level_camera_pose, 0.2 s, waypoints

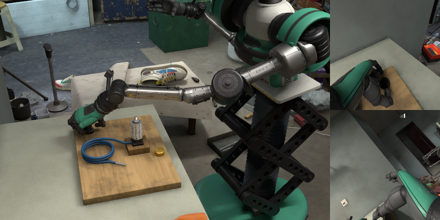R -14 489 1637, -45 0 -89, -84 -36 42, 96, tips 15 -12 123, 21 106 124, 4 106 125, -13 107 122, -28 104 102. L -259 749 1119, -6 93 35, 99 0 17, 28, tips 17 -17 107, 16 -77 108, 7 -43 74, -10 -40 66, -22 -39 59. Base. Camera 1583, 0 52 86, 100 0 0
R496622659455500411416464542096t500500500i500500500m500500500r500500500l500500500 L435687530494593535599500517028t500500500i500500500m500500500r500500500l500500500 B500500500

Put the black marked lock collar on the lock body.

L435688530494593535599500517028
